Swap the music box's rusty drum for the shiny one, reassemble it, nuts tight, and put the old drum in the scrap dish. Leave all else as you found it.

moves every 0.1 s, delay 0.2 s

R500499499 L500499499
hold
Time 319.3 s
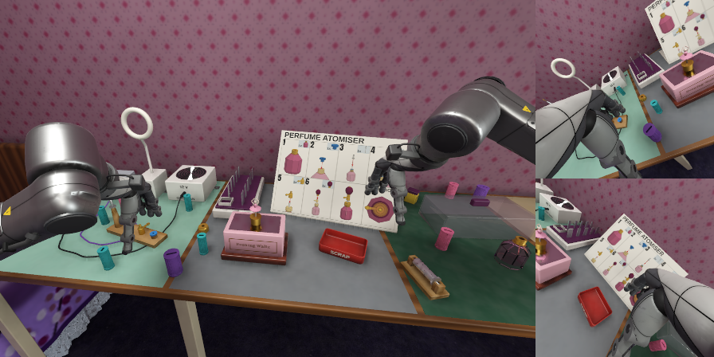C526 R562571369500600500495500600104t509490633i525612635m507613635r489613631e632551299 L430580357500600500505500400103t509510633i525388635m507387635r489387631e363572294

Lr499511501
Lr499545493
Li501500500r500563468
Lr501553444
Lr502524450
hold
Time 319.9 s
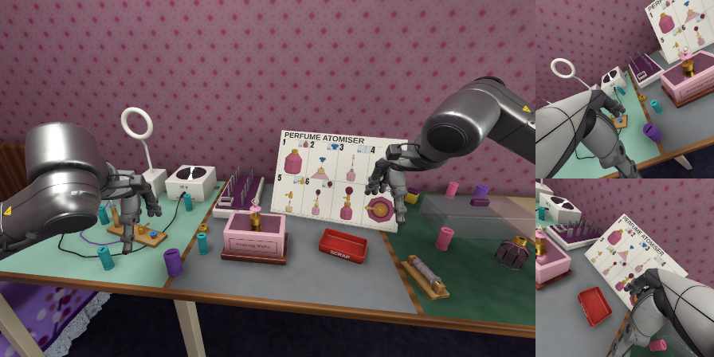C526 R562571369500600500495500600104t509490633i525612635m507613635r489613631e632551299 L430580357500600500505500400103t509510633i525388635m507387635r487433622e363572294

Lr500500492
Lr500500498
Lr500500499
Rr500489501
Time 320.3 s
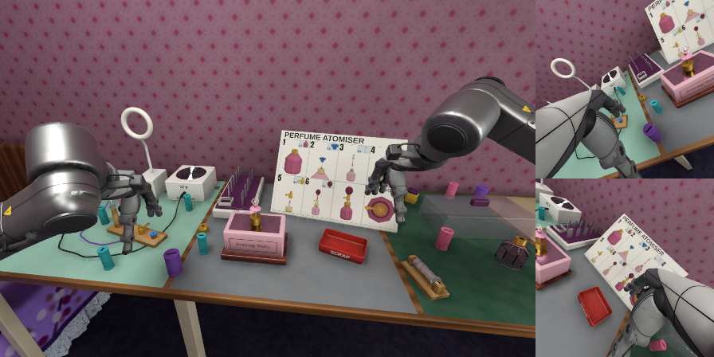C526 R562571369500600500495500600104t509490633i525612635m507613635r489613631e632551299 L430580357500600500505500400103t509510633i526388635m507387635r489457572e363572294

Rr499455493
Ri501500500r499437468
Rr500447443
Rr500476450
hold
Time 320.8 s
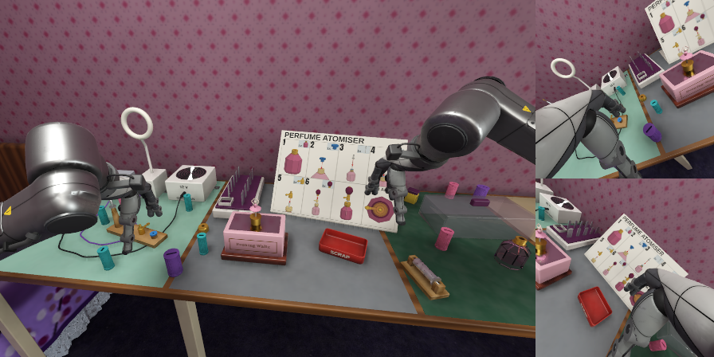C526 R562571369500600500495500600104t509490633i525612635m507613635r488556612e632551299 L430580357500600500505500400103t509510633i526388635m507387635r489457572e363572294

Rr501500492
hold
R499499498r501500499
R496500498500500502500
R491501497499501506500
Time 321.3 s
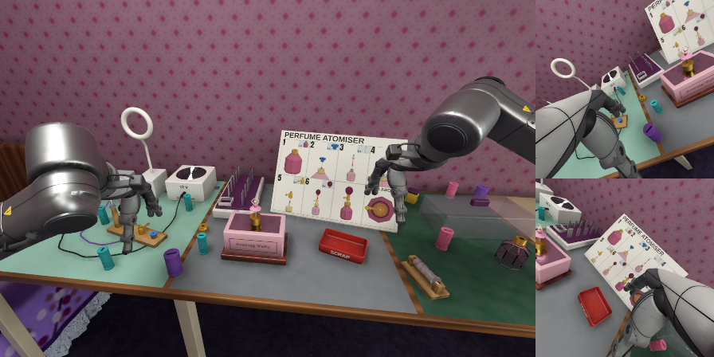C526 R562571369500600500495500600104t509490633i526612635m507613635r489543572e632551299 L430580357500600500505500400103t509510633i526388635m507387635r489457572e363572294

R485502495497502509500e497504504
R479502493496503513500e498504503
R472501491495504517500e497506504
R467500488492505521500e496507505
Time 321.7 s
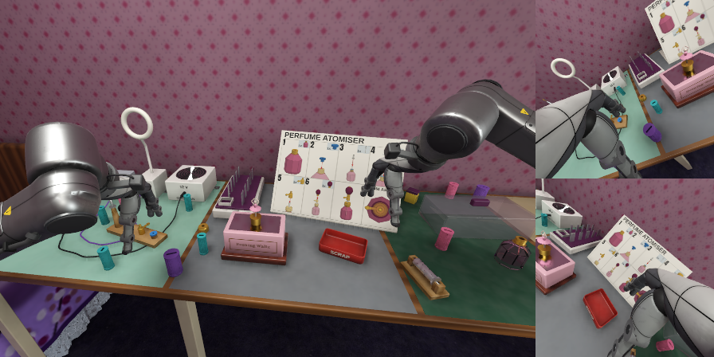C526 R558572368493600498497502600104t509490633i526612635m507613635r489543572e631552299 L430580357500600500505500400103t509510633i526388635m507387635r489457572e363572294

R463499486490506524500e497509505
R460495484487508528500e497511504
R458491482483509531500e497512504
R456486481479511533500e496513505
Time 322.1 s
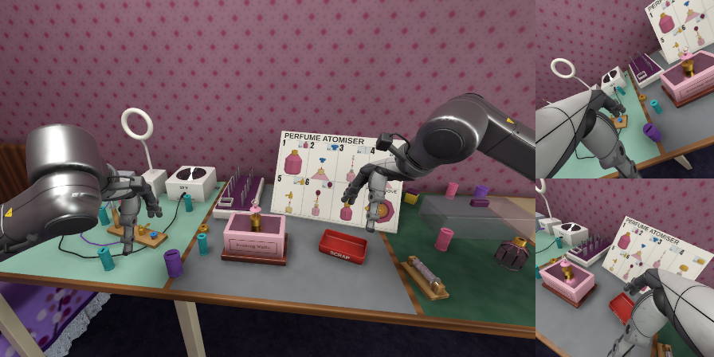C526 R544573363464593489502512599104t509490633i526612635m507613635r489543572e630555301 L430580357500600500505500400103t509510633i526388635m507387635r489457572e363572294

R456482481474513535500e493515507
R457476481469514537500e495516505
R461471483464515537500e493517506
R466467487458516537500e493519506
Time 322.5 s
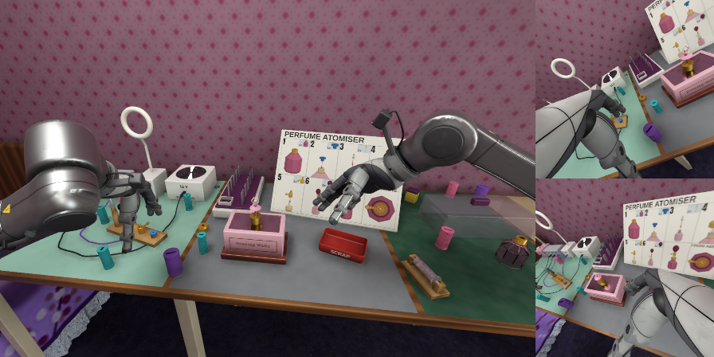C526 R524566355425561475505542590104t509490633i526612635m507613635r489543572e629559302 L430579357500600500505500400103t509510633i526388635m507387635r489457572e363572294

R472463493452517538500e493518505
R479463499446516537500e492521505
R486463506441515536500e491522505
R492467513436513535500e493523503
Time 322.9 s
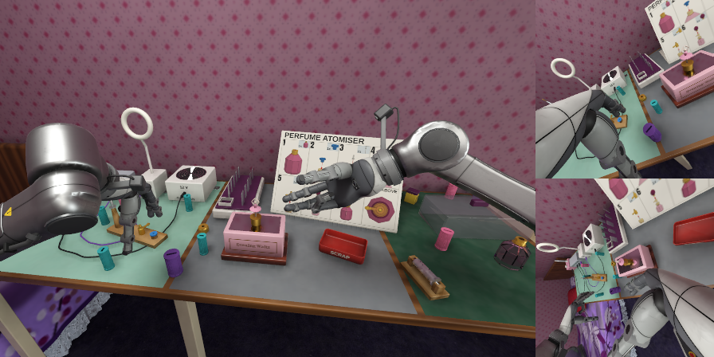C526 R508550350402499478488585552104t509490633i526612635m507613635r489543572e627565304 L430580357500600500505500400103t509510633i526388635m507387635r489457572e363572294

R497474521432511534500
R501481528428509533500
R503485533426507533500
R503487536427508534500
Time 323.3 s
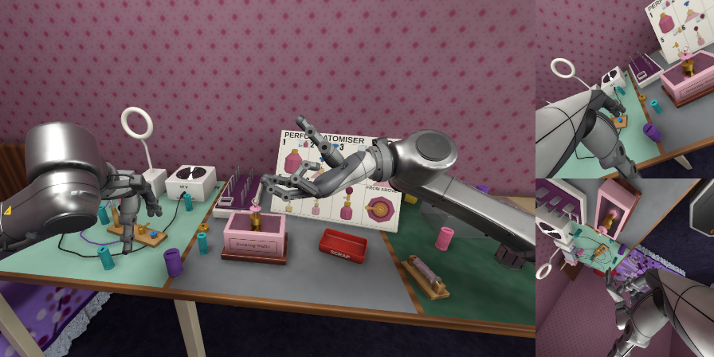C526 R504535358416452524447581476104t509490633i526612635m507613635r489543572e624573306 L430579357500600500505500400103t509510633i526388635m507387635r489457572e363572294

R502487536433510533500
R502487532443512529500
R504489528451513525500
R506494524455514522500e493489509
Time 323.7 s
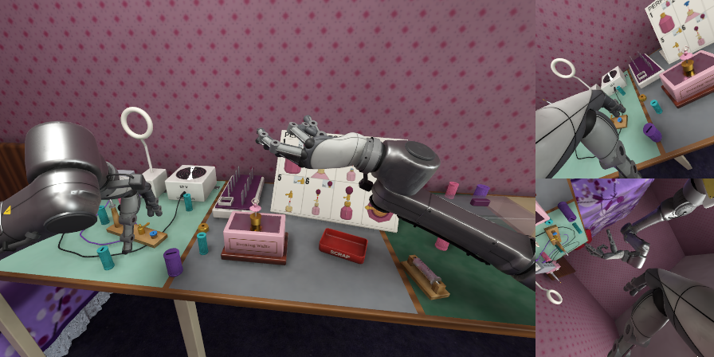C526 R506530375442473577421497439104t509490633i526612635m506613635r489543571e620578308 L430579357500600500505500400103t509510633i526388635m507387635r489457572e363572294

R507501521456515520500e493489509
R507511517456515517500e493488509
R508518512457516515500e493486509
R508524506458516512500e493485509
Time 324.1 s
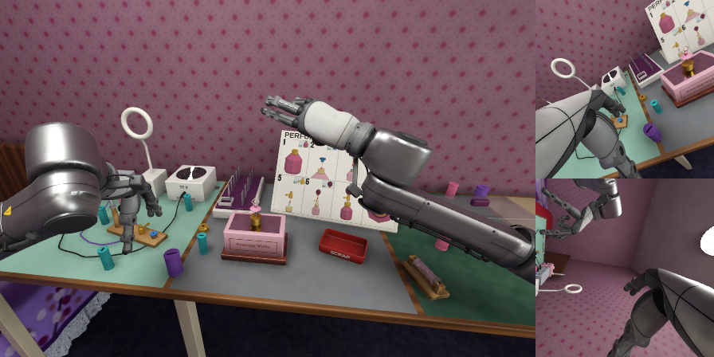C526 R509530387461517590424439478104t509490633i526612635m506613635r489543571e618573311 L430580357500600500505500400103t509510633i526388635m507387635r489457572e363572294

R508529499459516509500e494485508
R509532493461515506500e494486507
R509532486464515504500
R509532481467515501500
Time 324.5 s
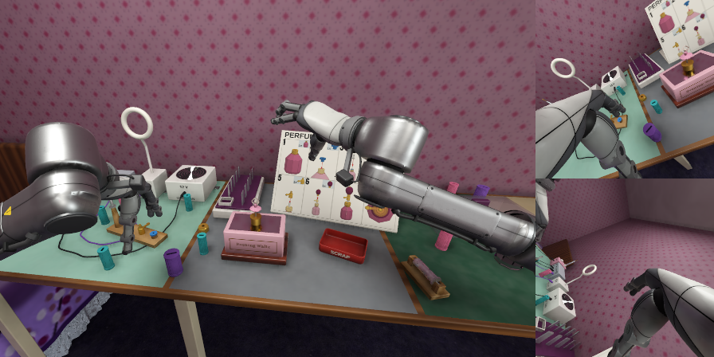C526 R513542390472562573438430536104t509490633i526612635m506613635r489543571e616567314 L430580357500600500505500400103t509510633i526388635m507387635r489457572e363572294

R510530478470514498500e493486507
R511526476473513496500e494488506
R511522475476512495500e495490505
R511518475480510494500
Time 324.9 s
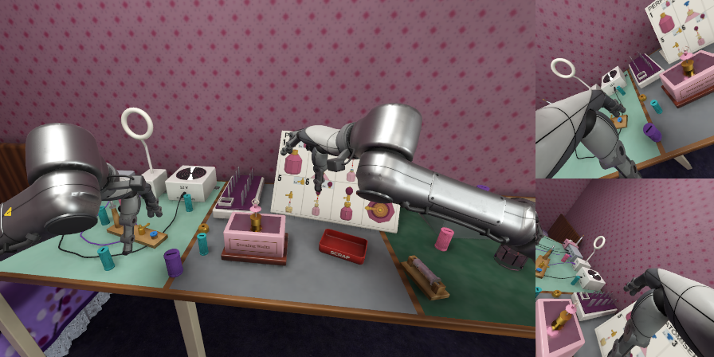C526 R517558382482590540452456576104t509490633i526612635m506613635r489543571e615562316 L430580357500600500505500400103t509510633i526388635m507387635r489457572e363572294

R510515477483509494500
R510512480486507494500
R509509483489506494500e495495504
R507506486492505495500
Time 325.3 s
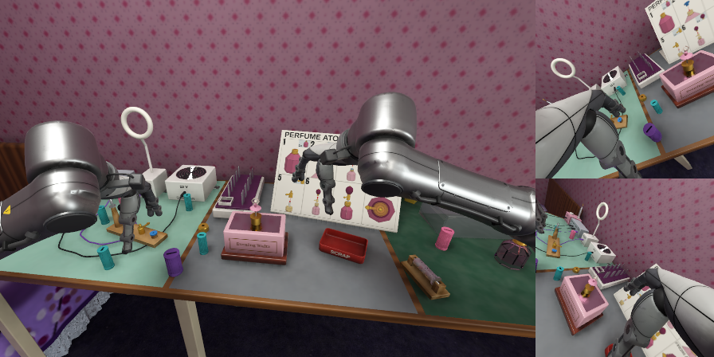C526 R522566371492599513463485592104t509490633i526612635m506613635r489543571e614557317 L430579357500600500505500400103t509510633i526388635m507387635r489457572e363572294

R505503490495503497500
R503501494497501498500
hold
hold
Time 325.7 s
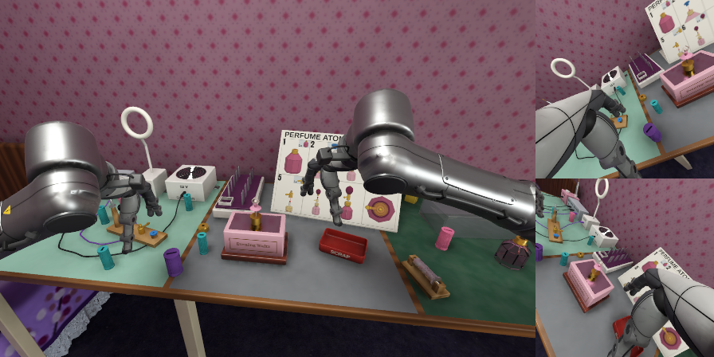C526 R525570365499600501470499595104t509490633i526612635m506613635r489543571e613555318 L430579357500600500505500400103t509510633i526388635m507387635r489457572e363572294

hold
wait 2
R501498498
hold
hold
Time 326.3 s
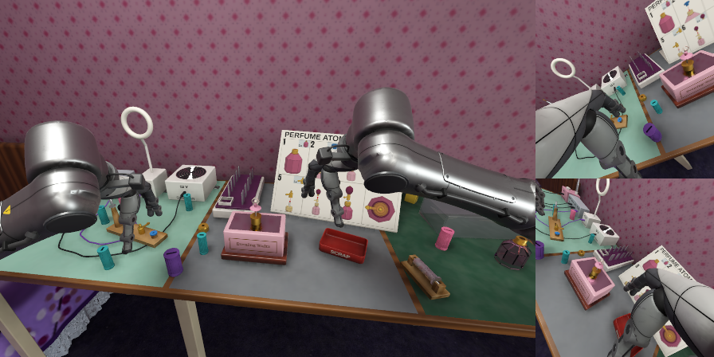C526 R526570364500600500470500595104t509490633i526612635m506613635r489543571e613555318 L430579357500600500505500400103t509510633i526388635m507387635r489457572e363572294

hold
B503503497
B511512490
B523523480
B533533471
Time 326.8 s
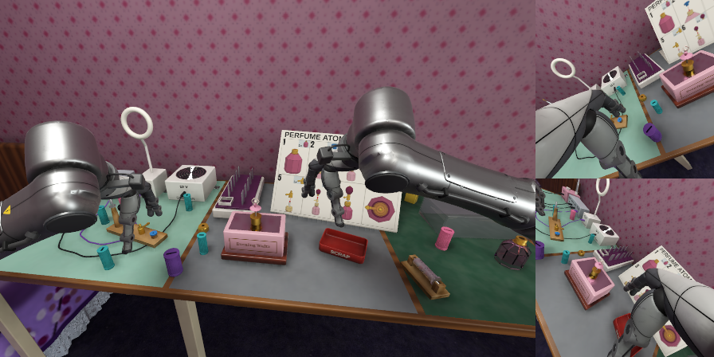C526 R526569364500600500470500595104t509490633i526612635m506613635r489543571e613555318 L430579357500600500505500400103t509510633i526388635m507387635r489457572e363572294

B539539466
R498500500 B540541464
B538538466
B532532471
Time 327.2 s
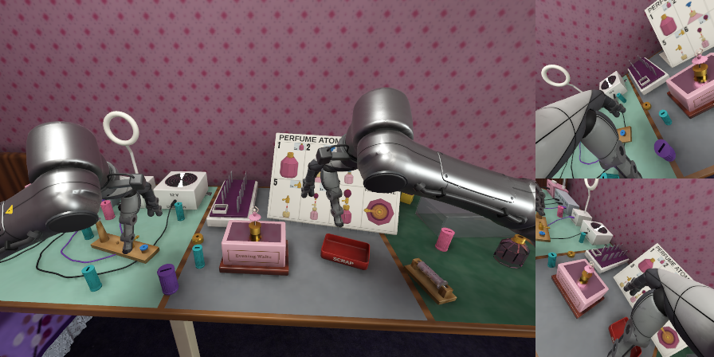C526 R526570365500600500470500595104t509490633i526612635m506613635r489543571e612555318 L430580358500600500505500400103t509510633i526388635m507387635r489457572e363572294

B522522480
B511511490
hold
hold
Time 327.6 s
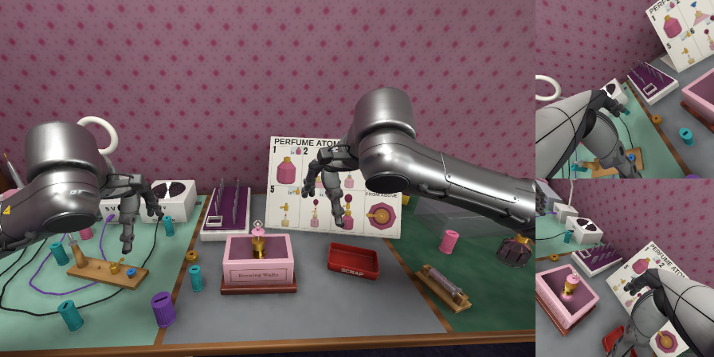C527 R526570364501600500470500595104t509490633i526612635m506613635r489543571e614555317 L430580357500600500505500400103t509510633i526388635m507387635r489457572e364572293

hold
hold
hold
hold
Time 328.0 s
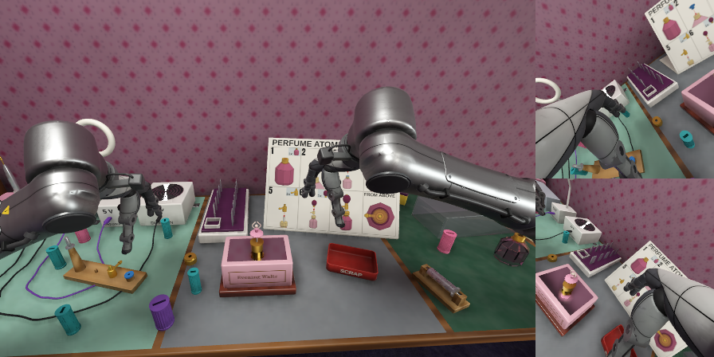C526 R526569364500600500470500595104t509490633i526612635m506613635r489543571e612555319 L430579357500600500505500400103t509510633i526388635m507387635r489457572e362572294

hold
R488500498t500503501i500498501m500499500 Lt500497501i500502501m500501500
R473501499t501506501i500495501m500495500 Lt501494501i500505501m500505500
R457502499t501509500i500492500m500492500 Lt501491501i500508501m500508500
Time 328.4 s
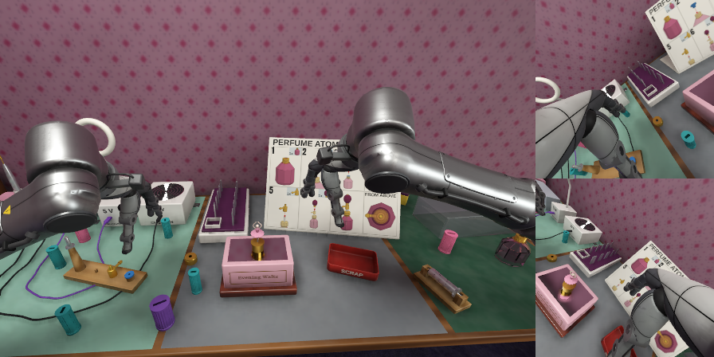C526 R526570364500600500470500595104t509490633i526612635m506613635r489543571e613555318 L430579357500600500505500400103t509510633i526388635m507387635r489457572e363572294

R449501499t502510500i500492499m500490500 Lt502490500i500508499m500510500
R447502498t502510500m500490500 Lt502491499m500510500
R450502498t502510500i500494499m500489500 Lt501491500i500502498m500511500
R459501498t502510500i500492500m500489500 Lt501491500i500503499m500511500
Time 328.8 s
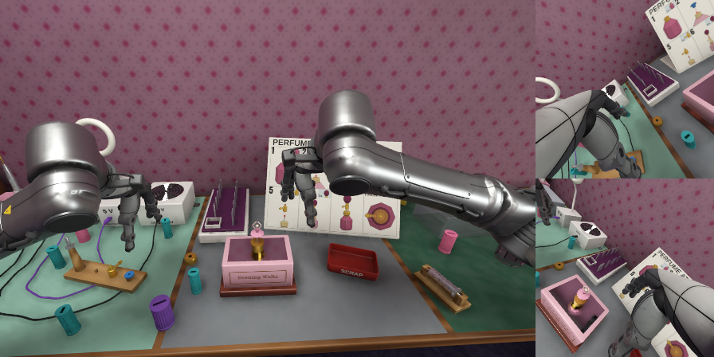C526 R510571364500600500470500595088t510500634i526602636m506605635r489543571e599555327 L430579357500600500505500400087t510501634i526398638m506395635r489457572e363572294

R470500498t502510500i500490500m500489500 L501499499t502490500i500507500m500511500
R485500498t502510500i500490500m500489500 Lt502490500i500510500m500511500
Rt501509500i500490500m500490500 Lt502490500i500511500m500511500
Rt500502500i500495500m500495500 Lt502491500i500511500m500511500
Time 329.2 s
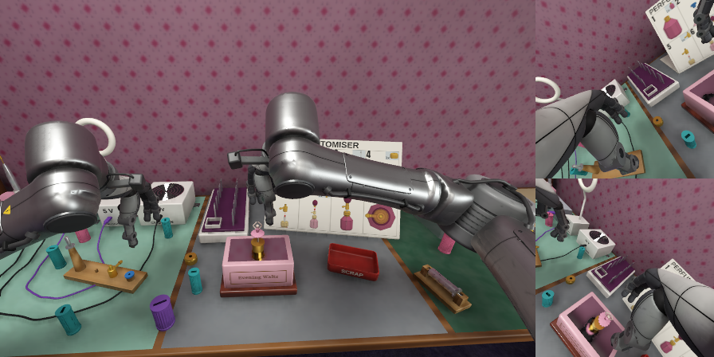C526 R492571364501600500470501595064t512512634i526593635m506591635r489543571e583554333 L430579357500600500505500400066t512489634i525403635m506409635r489457572e363572294

Rt500502500i500495500m500497500 Lt501491500i500511500m500505500
Rt500503500i500498500m500498500 Lt500498500i500510500m500505500
Rt501521496i499489499m500489497r500501498 Lt500498500i500505500
Rt500501500i500498500m500499500r500501500 Lt500501500i500501500m500501500
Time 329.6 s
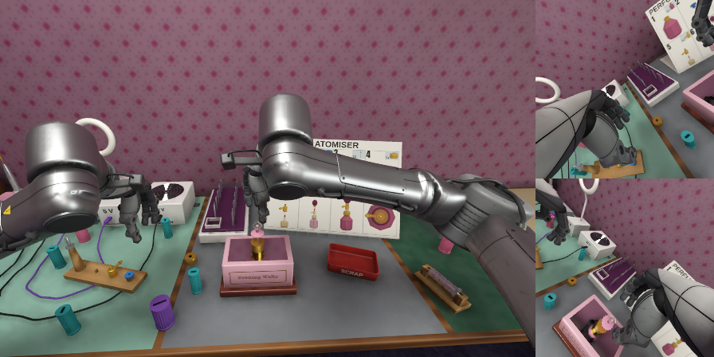C526 R491572363500600500470500595049t513518634i526584635m506582635r489543571e582554334 L430579357500600500505500400041t514477634i526417636m506422635r489457572e363572294

Rr500500501 L501498498t501486497i499506499m500506498r500500498
Rr500499501 Lt500499500i500502500m501500500r501500500
Lt500499500m500501500
Rt500499500 Lt499505501m500498501r500500501
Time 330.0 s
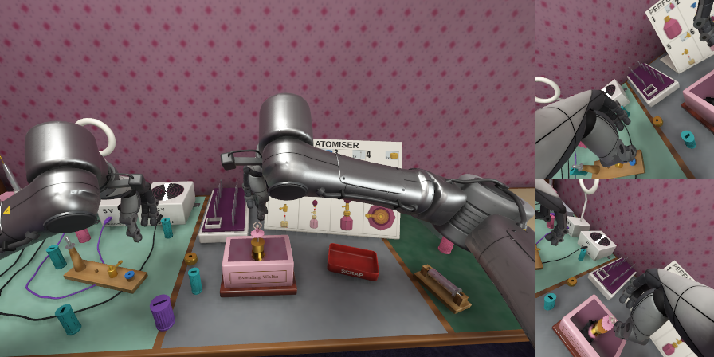C526 R491572363500600500470500595038t514525634i525580635m506578635r489544571e582554334 L430579357500600500505500400033t515474634i525423635m506425635r489457571e363572294

hold
R501506499 Lm500499500
R501518499
R501529499
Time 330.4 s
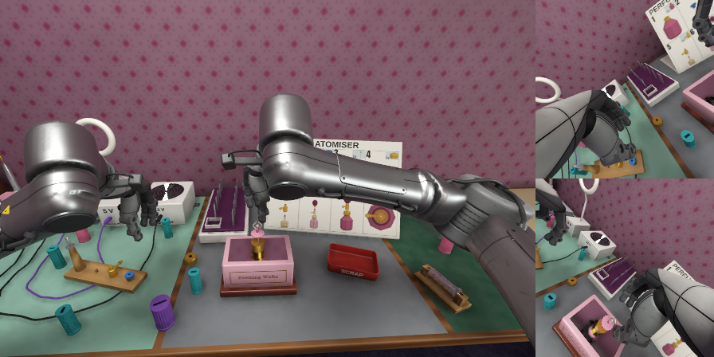C526 R491572364500600500470500595043t514521634i526581635m506580635r489543571e582554334 L430579357500600500505500400032t515474634i525425635m507426635r489457572e363572294

R501536499
R501536498
R501533498
R501526498
